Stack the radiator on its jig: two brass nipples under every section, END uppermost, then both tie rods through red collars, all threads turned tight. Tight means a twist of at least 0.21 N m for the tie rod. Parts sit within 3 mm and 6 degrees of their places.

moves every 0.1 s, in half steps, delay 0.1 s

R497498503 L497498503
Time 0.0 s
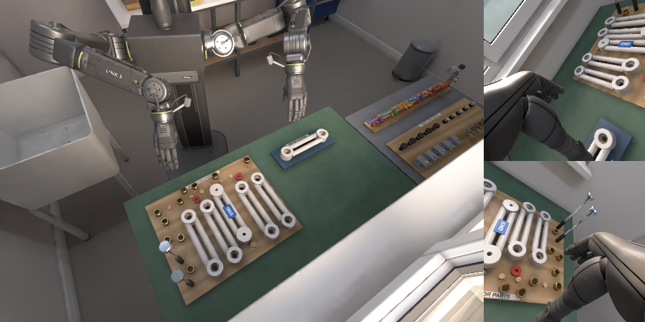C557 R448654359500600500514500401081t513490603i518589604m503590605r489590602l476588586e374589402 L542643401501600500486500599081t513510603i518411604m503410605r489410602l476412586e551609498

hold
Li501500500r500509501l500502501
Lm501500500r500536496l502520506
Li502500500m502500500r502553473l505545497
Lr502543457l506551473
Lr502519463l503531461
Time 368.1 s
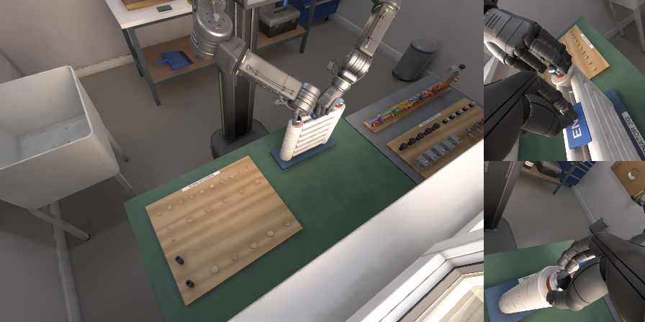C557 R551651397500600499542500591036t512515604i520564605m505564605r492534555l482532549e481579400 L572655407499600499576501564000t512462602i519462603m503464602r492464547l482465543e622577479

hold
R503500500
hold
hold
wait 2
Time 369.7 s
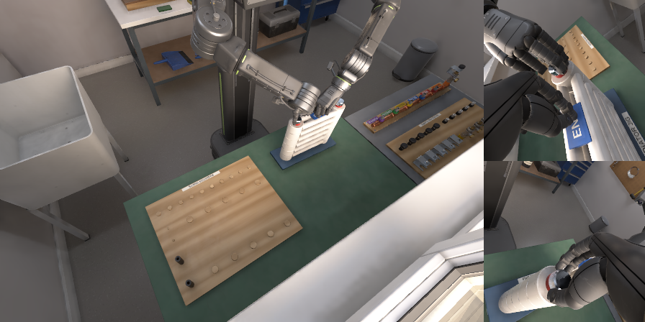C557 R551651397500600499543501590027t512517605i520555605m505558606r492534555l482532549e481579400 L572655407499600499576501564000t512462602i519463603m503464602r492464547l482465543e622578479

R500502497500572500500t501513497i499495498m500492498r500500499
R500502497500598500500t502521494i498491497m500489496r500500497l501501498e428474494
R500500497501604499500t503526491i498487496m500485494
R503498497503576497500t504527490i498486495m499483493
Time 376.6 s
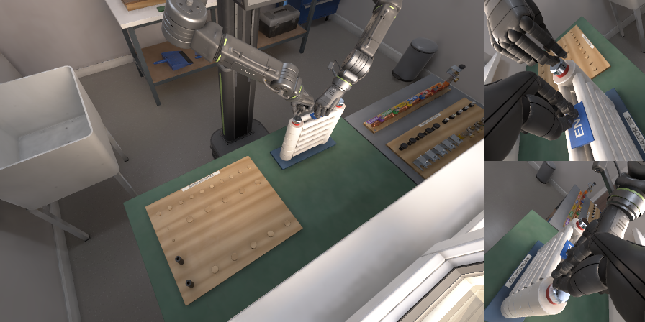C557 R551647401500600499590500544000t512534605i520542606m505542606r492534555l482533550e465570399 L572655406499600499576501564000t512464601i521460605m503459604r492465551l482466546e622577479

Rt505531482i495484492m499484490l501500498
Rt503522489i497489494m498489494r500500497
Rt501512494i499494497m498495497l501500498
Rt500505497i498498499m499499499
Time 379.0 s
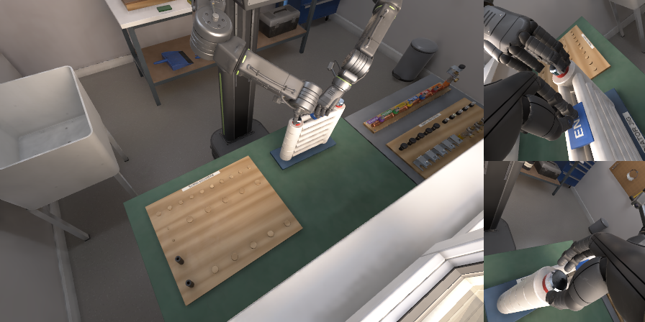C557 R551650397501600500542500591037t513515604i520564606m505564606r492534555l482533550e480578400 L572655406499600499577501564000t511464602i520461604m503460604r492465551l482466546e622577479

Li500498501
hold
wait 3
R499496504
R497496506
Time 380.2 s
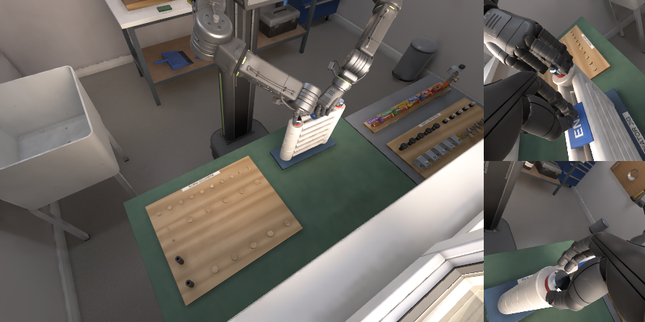C557 R551651397501600500541500591037t513515604i520564606m505564606r492534555l482533550e480579400 L572655406499600499577501564000t511464602i520460605m503460604r492465551l482466546e622577479

Li500499500
Li499500500
Li499500500
Li500499500
Li501500500
hold
Rt500501500i500499500m500499500
R500500500t500505500i500494500m500494500 L500506503
R500500497 L500510503
R500502497500502500500t500505500i500494500m500494500 L500516503i500499500
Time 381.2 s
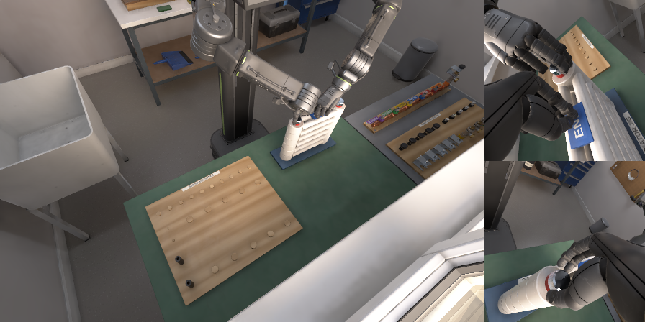C557 R551651397501600500541500591031t513517605i520561606m505560606r492534555l482533550e480579400 L572655406499600499576501564000t511465602i520461604m503460604r492465551l482466546e622577479

Rt500504500i500494500m500494500 L501520504m500498501
Rt500499500i500494500m500499499 L501522504
Rt500499500i500493500 L501524504t501492498i499501500m500501500
Rt501511498i499495499m500493498 Lt503479490i497508496m499508495
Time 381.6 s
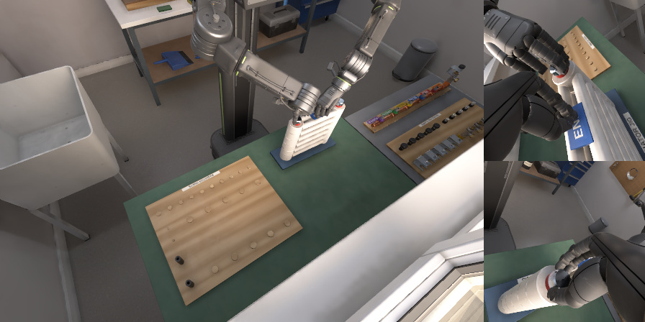C557 R551651397501600500542500591026t513518605i520555606m505558606r492534555l482533550e481579400 L572655406499600499576502564000t511465602i519462604m504461603r492465551l482466546e622578479

R501500499500502500500t502524493i498489496m499487496r500500498l500500498 Lt506468481i495513492m499513491r500499499l500500499
R501500499500524500500t503530489i498486494m499484494 Li496513492r500499498l500500498
R503500497500560500500t503527490r500500497e453486494
R503500497500592500500t503529489i498486494m500483493l501500498 Lt505471482m497514491r500499498l500499498
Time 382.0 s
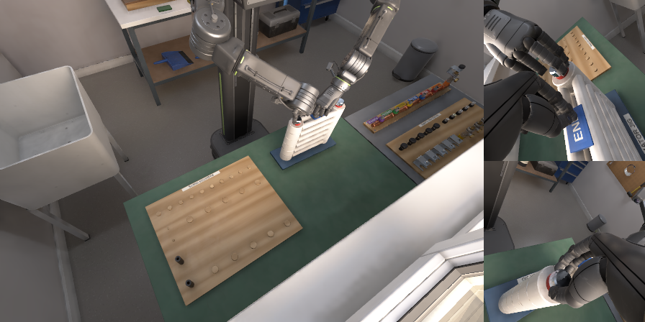C557 R551651397501600500548500587021t512521604i520553605m505557606r492534554l482533548e480580400 L571655406499600499576502564000t512461602i519463603m506461603r492465549l482466544e621578479

R503500497500608500500t506532487i497485494m499480492r500500498 Lr500499498
R504498496501590499500t507534484i496484493m498477489r500500498l501500498
R504498496501556499500t510535483m497475488r500500498l500500498 Lt506471482
R507498493t513535483i496484493m498473487r500500498
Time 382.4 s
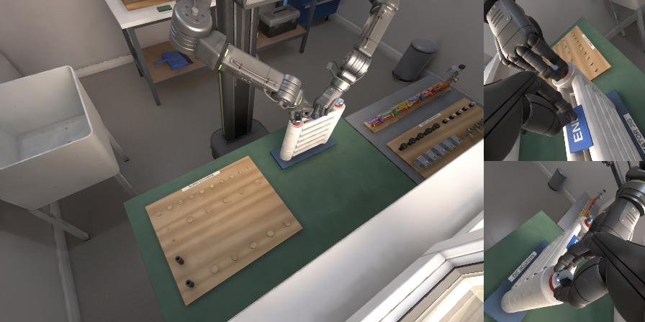C557 R550651398500600500586500551018t505524603i520550604m506559606r492534551l483533546e469576399 L571655406499600498576502565000t512460602i518463603m505460603r492464547l481465543e621579479

Rt516535483i497485494r500500498l500500498
R506502497500498500500 L504502499500500500500
R504502496500498500500t517536482m499473487r500501498l500501499
Lm498515490
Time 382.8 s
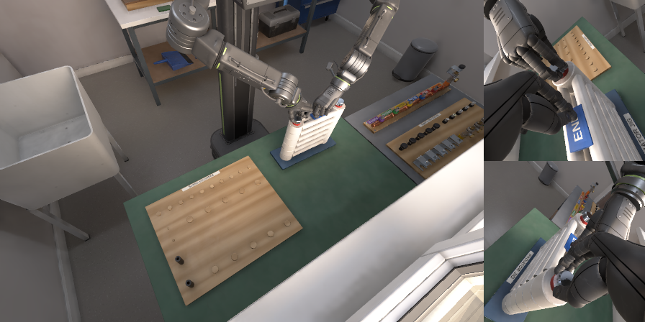C557 R550651399500600501588500547013t514527603i519547604m504558606r492534549l482533544e467575399 L571655406499600498576502564000t512459602i519462604m505460604r492464547l481465543e621578479

Rt498523487i499487494m500477490l500501499
Rt496516491r500501499l500501499
Ri496484493m498481491
R493500499500500500500t496517490i491485494m498480491 Lt505475484i496512493m499514491r500500499l500500499
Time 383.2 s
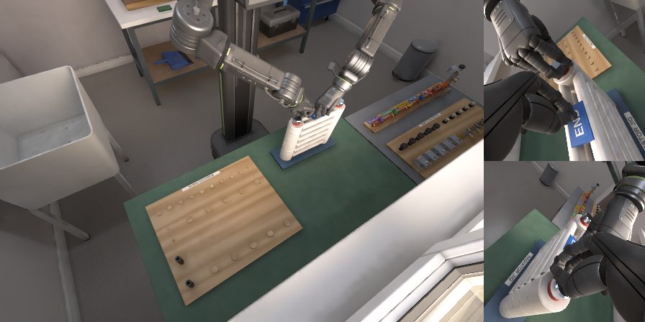C557 R552651399500600501588500547000t522543598i525546604m507551605r492535547l482535543e467575399 L572655406499600498576502565000t512459602i519462604m505460604r492464547l481465543e622578479

Rt496517490i492483493m497480490r499501499 Lt503483490i498507497m498510495r500499498l500499498
Ri495481491m497479489 Lt501491495i500503499m499505498
Rt498517489i497480490 Lt499499499i501499501m499501500r500499498
Ri496479490 Lt498504500i501497501m498498501r499500500l501500501
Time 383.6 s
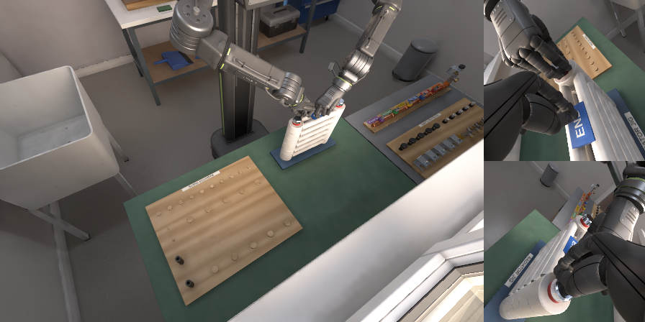C557 R552651400500600501588500548000t520544598i521548605m506548605r491536547l482535543e468575399 L572655406499600498576502565000t513460602i521462604m505460604r492463546l481464541e622578479

Rt498517489 L494504500t499503500m500499501r500501502l501501502
R489500492t498516490i496480491m498482490 L494496500i501497501m499498501r500501501l500501501
R487500488t496503498i498491496m499491495r500500502l500500501 L493472499t499508501i503491503m500491503r500503503l501502502
R484500485t494482504i500507500m500506499r500499503l500499503 L496450501500496500500t499518501i504481503m499481503r500501504l501501503
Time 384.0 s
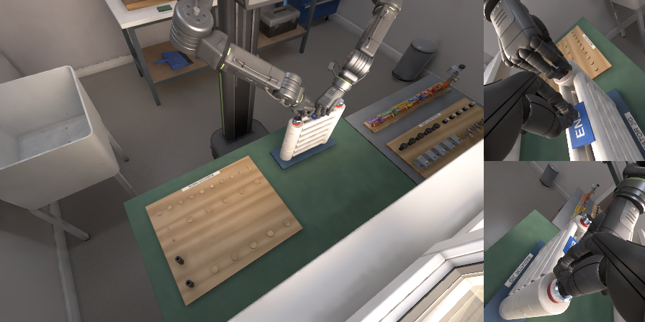C557 R552651400500600501588500548000t519545598i520549606m505549605r491536547l482535543e468575399 L572655406499600498576502565000t512463602i521460605m504459605r492464547l481465542e622578479

R484500485497502500500t493470506i500515501m500514500r500499505l500499505 L504444504500484500500t499523501i502478502m500479501r500501507l501502507
Rt492464507i501514501m500514500l500499503 L513456510503472500500t500517501i499482500m501484500
Rt488460507i500509500m499510500 L519474512503462500500t501508500m501492499r500501504
Rt487469501m499503500r500500502l501500501 L524488515503456500500t501503500r500500502e511442508
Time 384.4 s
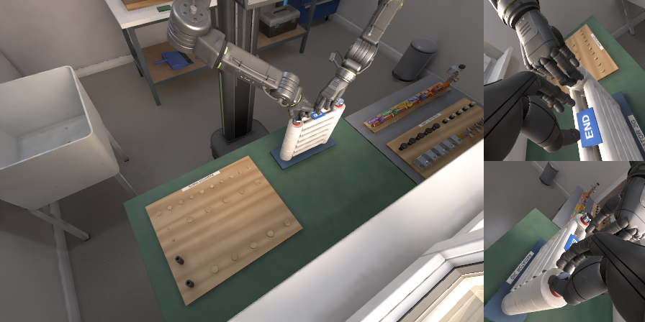C557 R550651398500600500588500547029t517522603i520563607m506563605r491535552l481534547e466575399 L573646407499600498569502572034t511485603i522439608m504436607r492466554l482467549e624571480

Rt497495500i500500499e503502500 L527496521501454501500t501500500i499498498r500500501l500500501e512458511
Rt502507500m500498500r500500502l500500501 L527498526501452501500
Rt503510501r500500502l500500501 L527498526501452501500t501500501i499500499m501501500
R500498506t502507501i500499500l500500501 L529498525501452501500t501499501i499500499m501501499
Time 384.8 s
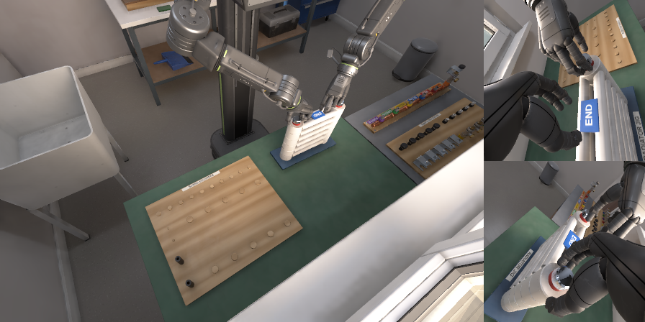C557 R550652397500600500588500547041t511510604i520564606m505564605r491535554l482534548e466575399 L578646409500600499547501588037t512486603i521436606m504435606r492466555l482467550e627563482

L530498521500450500500
Rr500499501 L529500519500450500500i499500500
Rl501500501 L529502519500450500500
L529500519501452499500
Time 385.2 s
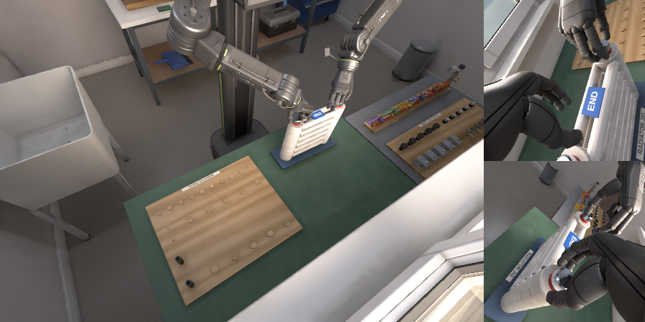C557 R551652397500600500588500547035t512515605i520563606m505563605r491534555l482534549e467575399 L583646413499600499520501598036t513485604i520436605m505436605r492466555l482467550e631569489

L529500522501452499500e507518518
Rl500499500 L529498522501452499500e504514513
L529500519500452500500e503514511
L529500519500452500500
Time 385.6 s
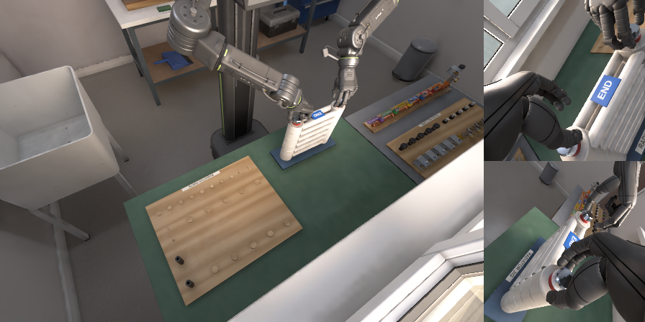C557 R551652397500600500588500547035t512515605i520563606m505563605r491534556l482533550e467575399 L589645416500600500491500600036t513485604i520436605m505436605r492466555l482467550e633573494

L529502519501452499500
L526502519501456499500
L520508517501464499500
R500492503 L514518511500476500500
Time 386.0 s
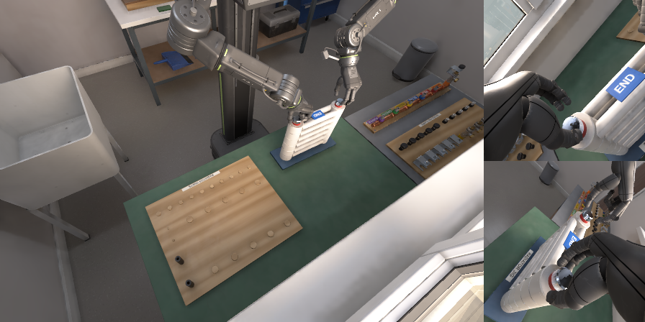C557 R551652397500600500588500547035t512515605i520563606m505563605r491534556l482533550e467575399 L594646419500600500465500594036t513485604i520436605m505436605r492466555l482467550e633576495

R506472506500504500500 L507528507
R521456512500508500500 L501532504
R557462527500512500500 L500522503
R593480542500514500500e581480494
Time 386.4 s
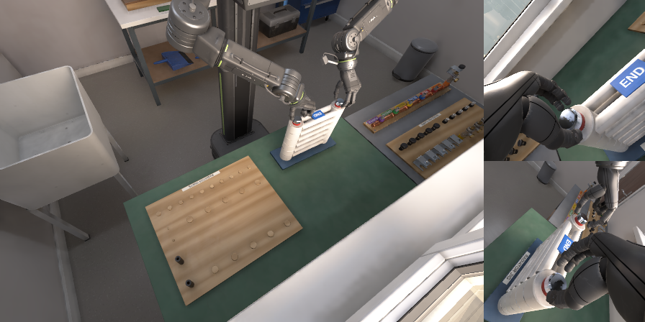C557 R553647398500600500590500545035t512515605i520563606m505563605r491534556l482533550e467573399 L595650420500600500458500591036t513485604i520436605m505436605r492466555l482467550e632579496

R610500550500516500500e606488500 Le498496493
R606514546499514499500
R573532534499512499500
R540540522499510499500
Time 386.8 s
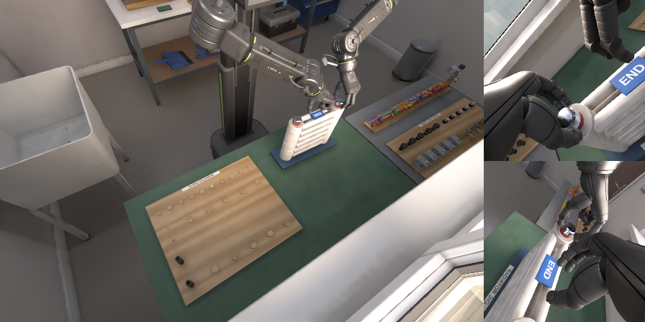C557 R570647405499600500593500537035t512515605i520563606m505563605r491534556l482533550e481570398 L595651420500600500458500591036t513485604i520436605m505436605r492466555l482467550e632580495

R513530510
R501516504
hold
hold
